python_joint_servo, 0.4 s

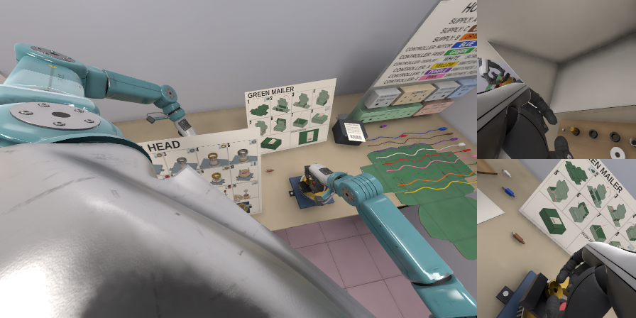R joints 42 22 -66 92 35 -54 14, 448 -15 100, 0 -1 -100, 68 74 0, 11, tips 15 29 106, 18 66 107, 6 44 68. L joints 53 82 -92 81 135 -60 -120, 282 460 106, 0 0 -100, 4 100 0, 11, tips 17 -28 107, 18 -66 107, 6 -44 74. Torso joints 432. Base. Head 39 58. Camera 86 43 674, 41 33 -85, 63 -78 0
right.servo_j([0.730, 0.386, -1.157, 1.598, 0.613, -0.949, 0.252])
right.gripper.move(0.011)
right.move_thumb(0.015, 0.029, 0.106)
right.move_index(0.018, 0.066, 0.107)
right.move_middle(0.006, 0.044, 0.068)
left.servo_j([0.921, 1.423, -1.597, 1.419, 2.354, -1.040, -2.091])
left.gripper.move(0.011)
left.move_thumb(0.017, -0.028, 0.107)
left.move_index(0.018, -0.066, 0.107)
left.move_middle(0.006, -0.044, 0.074)
torso.move(0.432)
base.move(0.000, 0.000, 0.000)
head.move(0.681, 1.017)

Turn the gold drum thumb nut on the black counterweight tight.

right.servo_j([0.846, 0.399, -1.233, 1.469, 1.023, -0.855, -0.246])
right.gripper.move(0.008)
right.move_thumb(0.017, 0.033, 0.106)
right.move_index(0.017, 0.067, 0.107)
right.move_middle(0.006, 0.044, 0.074)
left.gripper.move(0.012)
left.move_index(0.018, -0.066, 0.108)
